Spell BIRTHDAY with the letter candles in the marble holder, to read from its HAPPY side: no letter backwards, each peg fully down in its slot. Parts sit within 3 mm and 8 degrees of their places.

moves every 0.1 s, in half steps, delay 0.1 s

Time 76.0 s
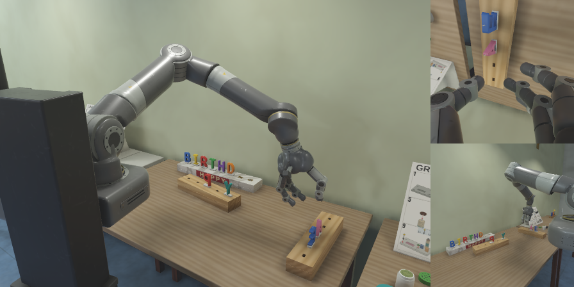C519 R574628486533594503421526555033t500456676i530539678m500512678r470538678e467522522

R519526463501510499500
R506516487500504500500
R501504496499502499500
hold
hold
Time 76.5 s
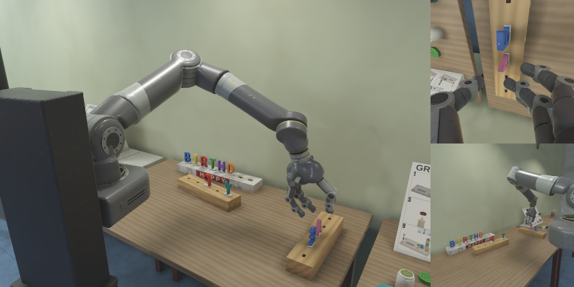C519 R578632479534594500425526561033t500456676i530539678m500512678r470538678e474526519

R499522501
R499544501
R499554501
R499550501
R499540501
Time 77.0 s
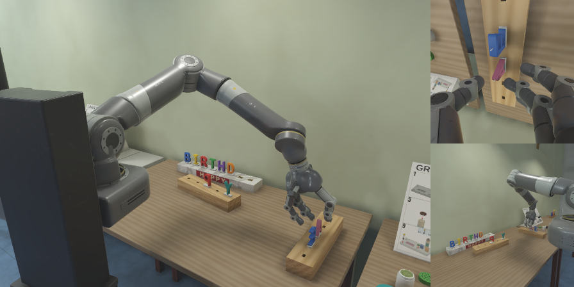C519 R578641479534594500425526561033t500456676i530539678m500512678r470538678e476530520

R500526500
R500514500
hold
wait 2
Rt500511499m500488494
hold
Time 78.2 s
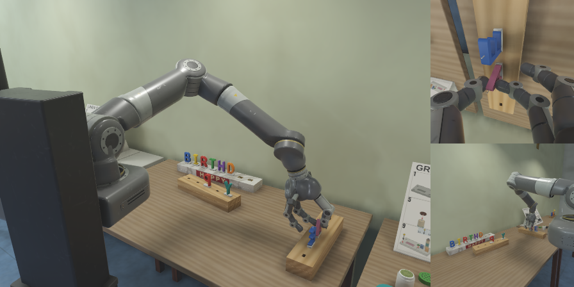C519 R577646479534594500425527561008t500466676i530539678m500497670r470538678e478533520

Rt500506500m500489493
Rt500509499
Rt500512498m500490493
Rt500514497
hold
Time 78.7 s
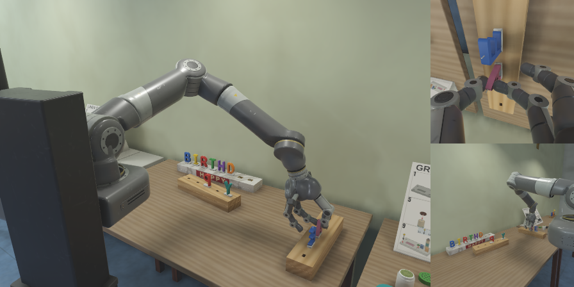C519 R577646479534594500425527561006t500465677i530539678m500494668r470538678e478533520

R500498500
R500488500
R500476500
R500470500
R497466503e489488503
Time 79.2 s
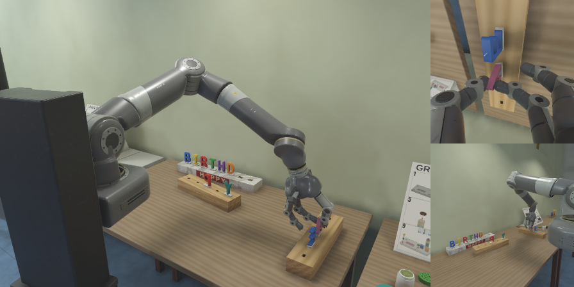C519 R578643479534594500425527561006t500467677i530539678m500496669r470538678e477532520

R487462526500492500500
R472460555500482500500
R460468582500474500500
R451480598499468501500
R447492608499462501500
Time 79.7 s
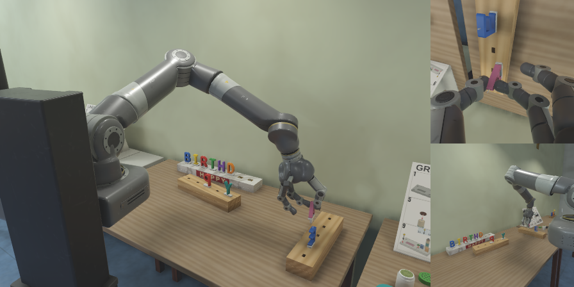C519 R572634490534594505419527552006t500467677i530539678m500496669r470538678e468525523

R447496608501458501500
R448498607501456501500e451488516
R448500607500454503500e457494515
R448500609500452503500e460494512
R448500609501450501500
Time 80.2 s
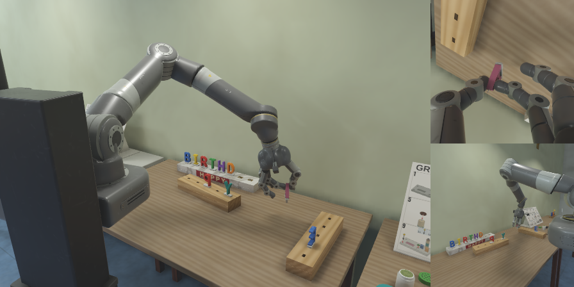C519 R557632520528594517405526515006t500467677i530539678m500496669r470538678e453521528

R450500608501448501500
R451500609501450501500
R451500609501450501500
R451500609500450503500
R453500610500452503500
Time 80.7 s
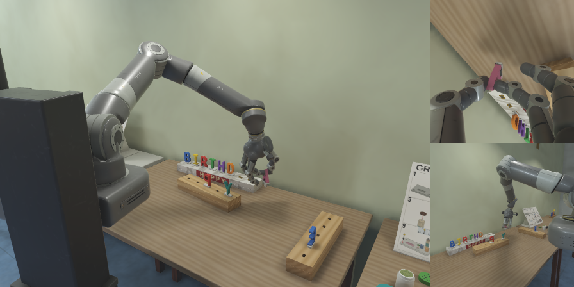C519 R543633551516595528408525469006t500467677i530539678m500496669r470538678e445520530

R453502610501456501500e489520512
R454504609500458500500
R454508609500462500500
R458520602501468501500
R464530586501474501500
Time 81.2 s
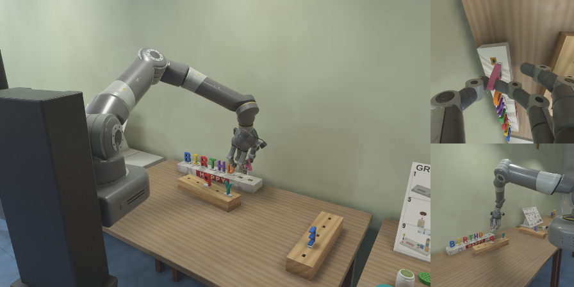C519 R530634582503595531429523434006t500467677i530539678m500496669r470538678e443526533

R478534552503484500500
R491532522503492500500
R500518503
hold
R501500499500500500500
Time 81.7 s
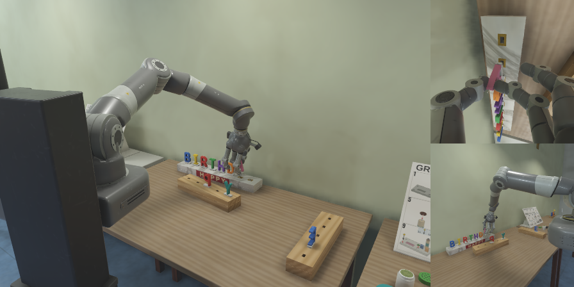C519 R524641595498595531439523424006t500467677i530539678m500496669r470538678e445534535

hold
hold
hold
R500502500
R500506503
R500510503
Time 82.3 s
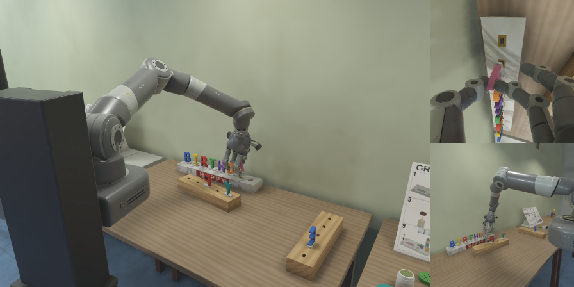C519 R524642595498595531439523424006t500467677i530539678m500496669r470538678e445534535

R500510500
R499508499
R499508499
R500510500
R500512500
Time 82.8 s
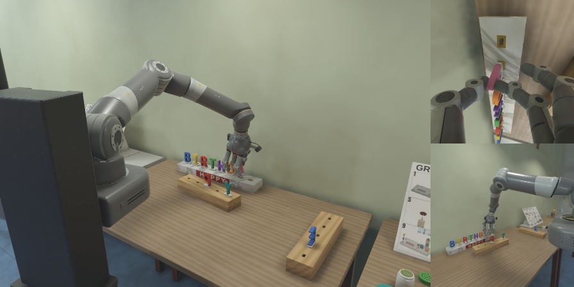C519 R524644595498595531439523424006t500467677i530539678m500496669r470538678e445535536

R500510500
R500508500
R500508500
R500510500
R500510500
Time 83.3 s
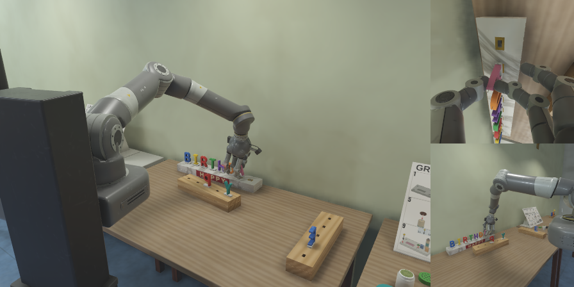C519 R525647595498595531439523424006t500467677i530539678m500496669r470538678e446537536

R500508500
R500504500
hold
hold
R500502500t500485499m500512506
hold
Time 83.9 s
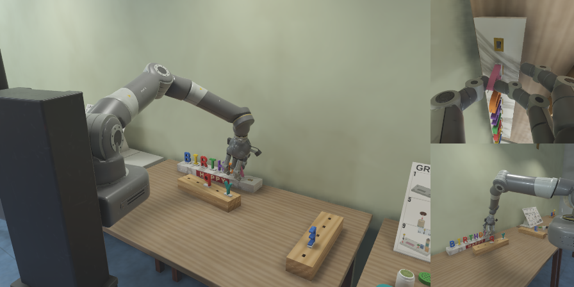C519 R524649595498595531439523424006t500467677i530539678m500496669r470538678e446538536

Rt500485499
Rt500491499m500510504
Rt500499500m500506504
R500500500t500504500
Rt500505500m500502502
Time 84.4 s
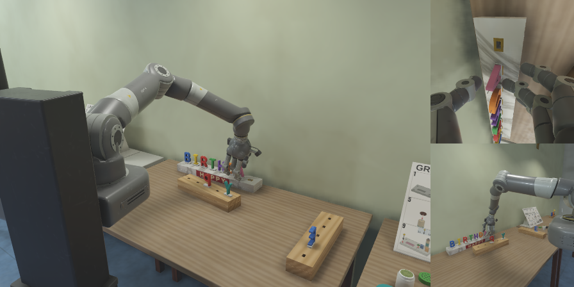C519 R524649595498595531439523424036t500451676i530539678m500510676r470538678e446538536

Rt500504500
Rt500503500
hold
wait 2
R500482500
R499460499
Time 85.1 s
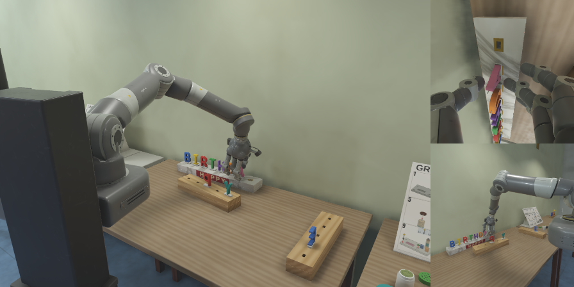C519 R524649595498595531439523424032t500457676i530539678m500512678r470538678e446538536

R495432490500502500500
R490416475500506500500e470442489
R481418449500508500500
R469436424499508501500
R463460406499508501500
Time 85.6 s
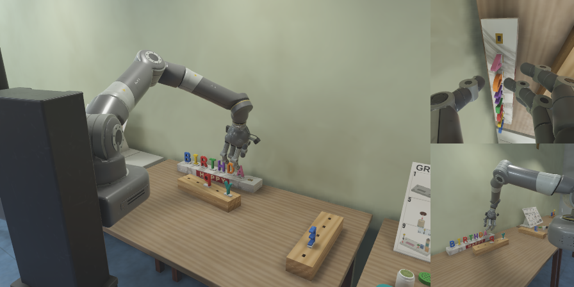C519 R522631589499595532436524427032t500457676i530539678m500512678r470538678e439525533

R461480396499508501500
R458494393499508501500e455454479
R460504395497508500500
R460514400497508500500
R466522411499506501500
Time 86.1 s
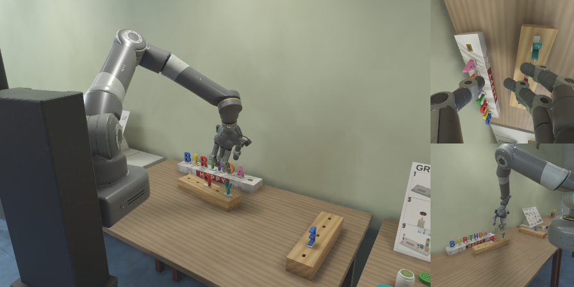C519 R511626561502595532430524433032t500457676i530539678m500512678r470538678e427509527

R479526439499504501500
R488528468
R495518488497502500500
hold
hold
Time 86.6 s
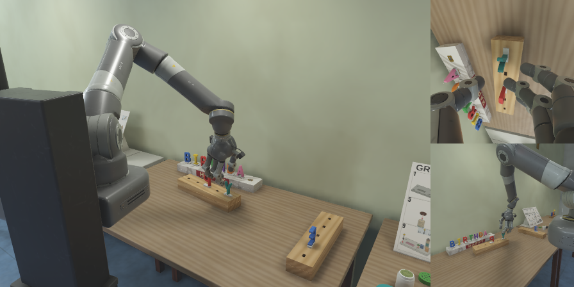C519 R506632547503595532428524435032t500457676i530539678m500512678r470538678e425506525

hold
R499524499
R497546497e512530519
R500554497e513536522
R501550499e514534520
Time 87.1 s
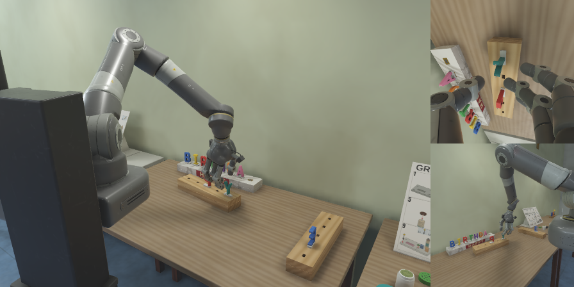C519 R506637547503595531427523435032t500457676i530539678m500512678r470538678e426510527

R499540499
R499528499
R501514499
hold
hold
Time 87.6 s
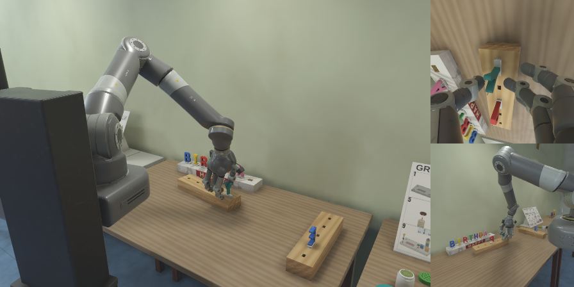C519 R506646547503595531427523435032t500457676i530539678m500512678r470538678e429516531

hold
Rt500510500m500488495
hold
Rm500488494
Rm500488494
Rm500489493
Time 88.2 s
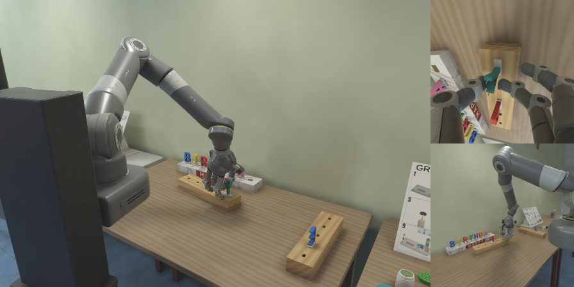C519 R506646547503595531427523435013t500465676i530539678m500501673r470538678e429516531

Rt500502499m500489493
Rt500504499m500489493
Rt500507499m500489493
Rt500510498
Rt500513498m500489493
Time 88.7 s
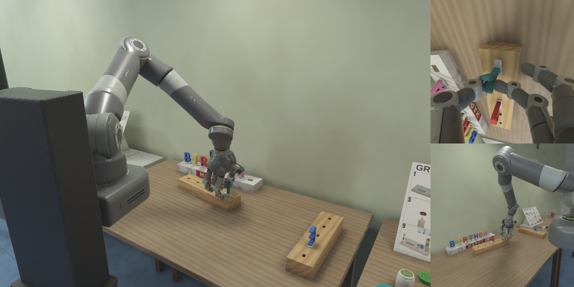C519 R506646547503595531427523435007t500464676i530539678m500494669r470538678e429516531

Rt500515497
hold
R500498500
R500488500
R500474500
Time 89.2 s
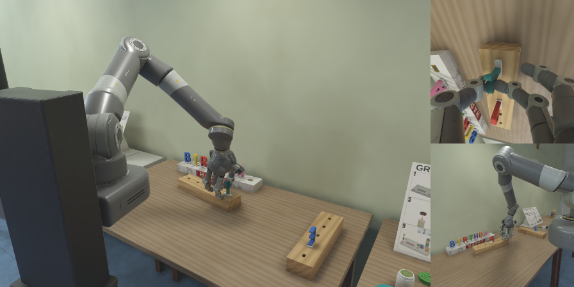C519 R506646547503595531427523435006t500467676i530539678m500496670r470538678e429516531

R499466499
R502464504500498500500t500501499
R520460531500496500500
R540458560500494500500t500502498e511502499
R559470584500492500500t500506497e529522510
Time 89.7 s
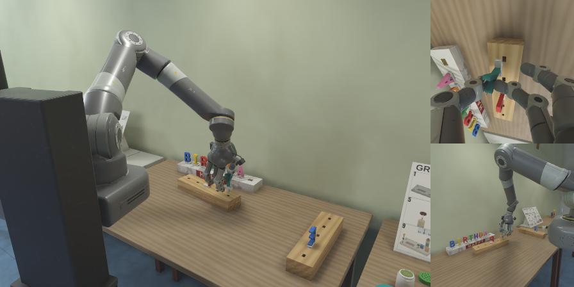C519 R507637549503595531429524434007t500464676i530539678m500494669r470538678e428511528

R567486599500488500500t500511497e549540517
R572498606500486500500t500515497e561552519
R571506603501488499500e566558516
R564518597503490500500e569566513
R556530584503492500500t500504500
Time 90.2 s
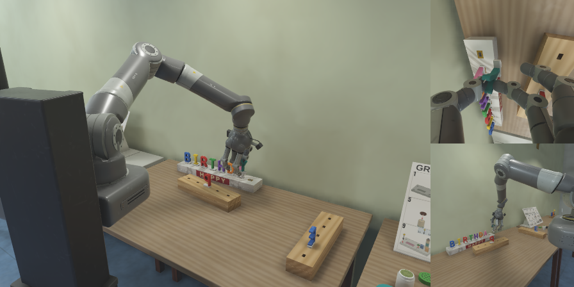C519 R525633576499595530436523427006t500465676i530539678m500494669r470538678e441522532

R534538552t500506500
R515536522504498498500t500508500
R503520505t500511499
R499506501t500514498
Rt500516496
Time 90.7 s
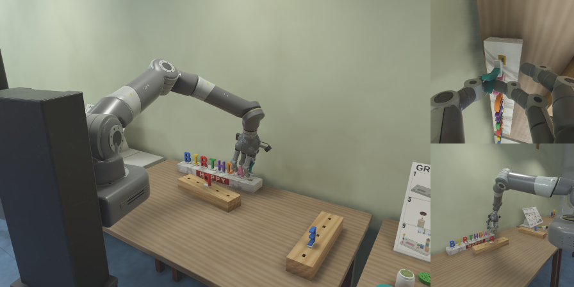C519 R533641588497595531439523424006t500465677i530539678m500494669r470538678e452534534

hold
hold
R499504499501502496500
R499510499502506491500
R497510497501506490500
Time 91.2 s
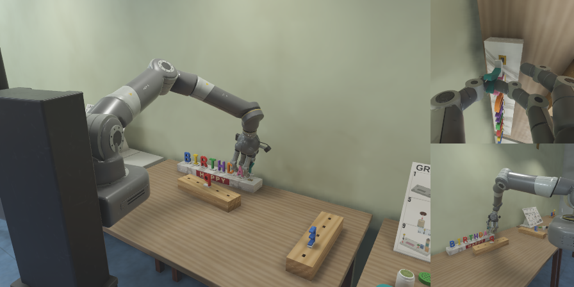C519 R533642588499595532439525425006t500467677i530539678m500496670r470538678e450534534

R500508497
R501508499
R501510499
R499510499
R500510500
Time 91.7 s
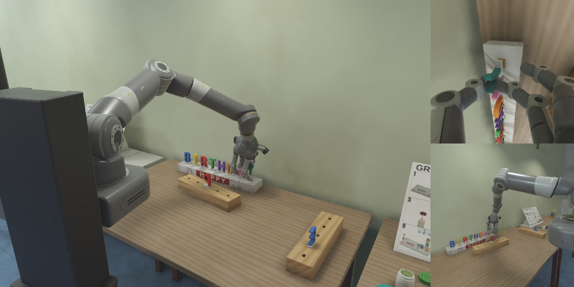C519 R533645588504595532438528427006t500467677i530539678m500496670r470538678e447535535

R500510500
R500510500
R500508500
R500508500
R500510500
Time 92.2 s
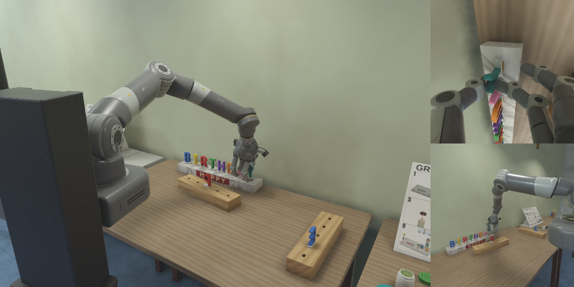C519 R533647588504595532438528427006t500467677i530539678m500496670r470538678e448537536

R500510500
R500508500
hold
Rt500501498
hold
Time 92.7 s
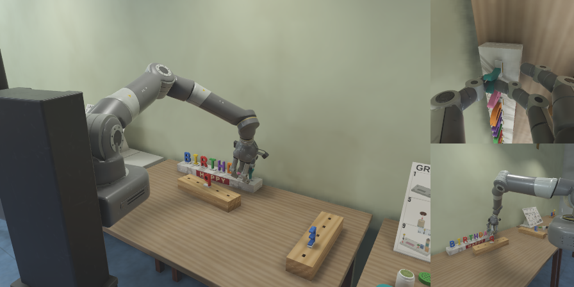C519 R533649588504594533438528427006t500467677i530539678m500496670r470538678e448538536

Rt500502497
R500500500t500489498m500512506
Rt500486498m500512506
Rt500483499
Rt500494501m500512505
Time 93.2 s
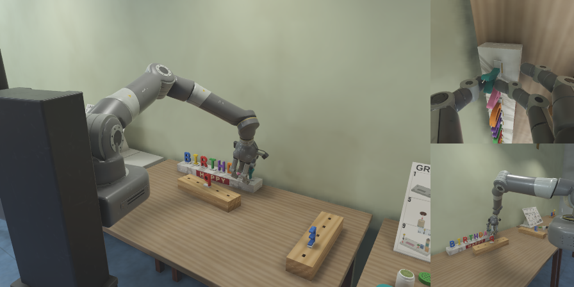C519 R533650588504595532438528427020t500457675i530539678m500500672r470538678e448538536

Rt500503501m500509504
Rt500508501m500507504
hold
Rt500505500
hold
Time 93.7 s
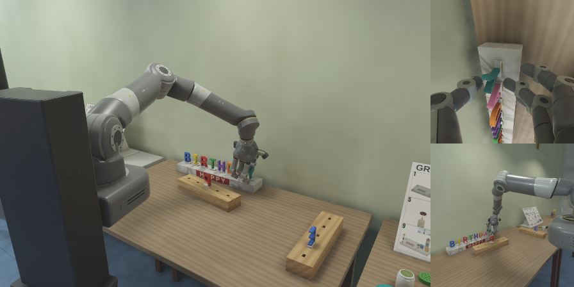C519 R533650588504595532438528427034t500455676i530539678m500512678r470538678e448538536

hold
hold
R500478500t500499500i500503500m500529499r500503500
R497452497t500497500i500506500m500529500r500506500
R489420488i500505500
R479402473m500513499
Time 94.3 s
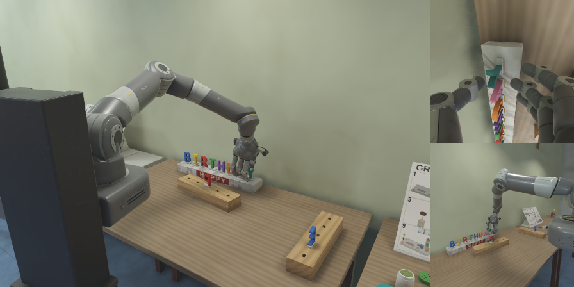C519 R533644588504594533438528427052t500456676i530541678m500531679r470541678e447535535

R460406449501500499500
R445426427503500497500e431416476
R434448418e428426473
R434466418503500500500e436436470
R449482434e456454474
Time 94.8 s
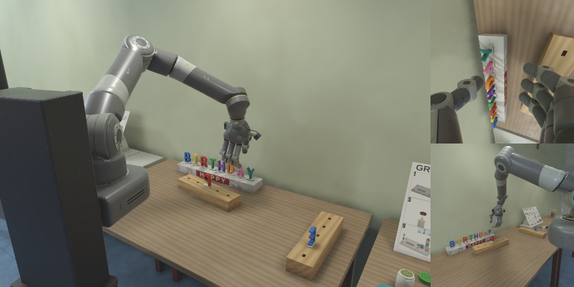C519 R521623573506594535439531427066t500454676i530544678m500544678r470544678e431513529

R465490455500500500500
R483498480
R495502493
hold
hold
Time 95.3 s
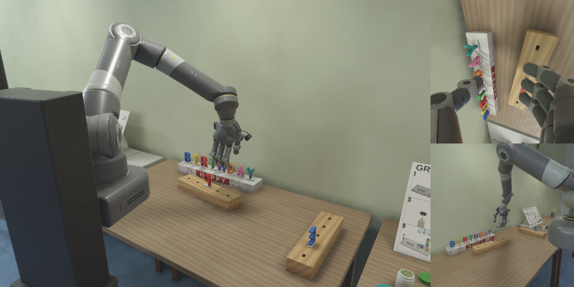C519 R513620562507593536439533428067t500454676i530544678m500544678r470544678e424505525

hold
hold
hold
hold
hold
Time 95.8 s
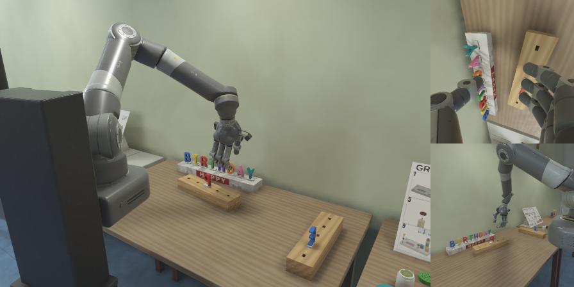C519 R513620562507593536439532428067t500454676i530544678m500544678r470544678e424505525

hold
hold
hold
hold
hold
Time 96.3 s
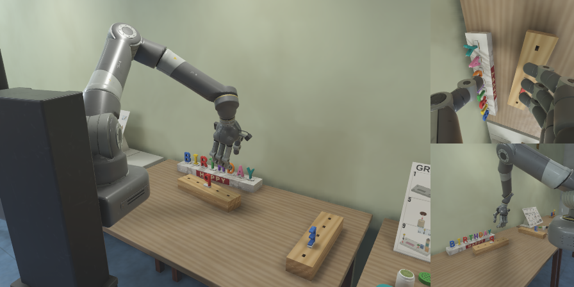C519 R513620562507593536439532428067t500454676i530544678m500544678r470544678e424505525

done
